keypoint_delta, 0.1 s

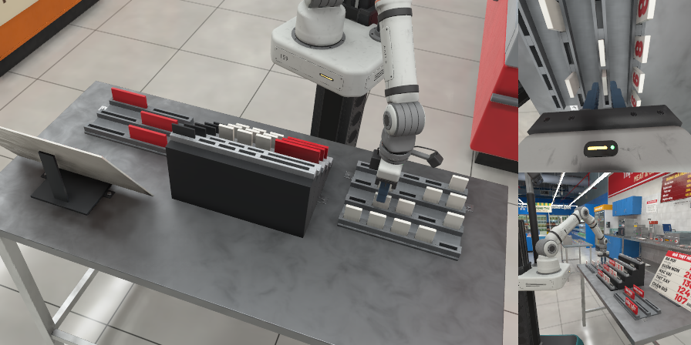R 320 897 855, 0 100 0, -34 0 -94, 20. Base. Camera 957, 2 70 71, 100 -3 0

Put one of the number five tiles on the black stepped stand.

R500519499498499494502499506 B500500500
